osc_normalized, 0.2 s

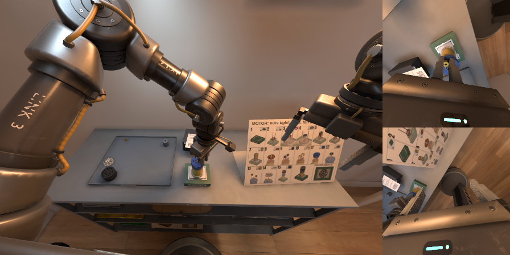R 359 -268 340, 0 0 -100, -64 -77 0, 110. L 429 -10 144, 0 0 -100, -81 59 0, 13. Base. Camera 133 8 589, 73 8 -67, 11 -99 0

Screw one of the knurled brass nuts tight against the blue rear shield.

[0.000, 0.000, 0.000, 0.000, 0.000, 0.000, -1.00, -0.005, 0.005, 0.000, -0.001, -0.001, -0.221, 0.99, 0.000, 0.000, 0.000]
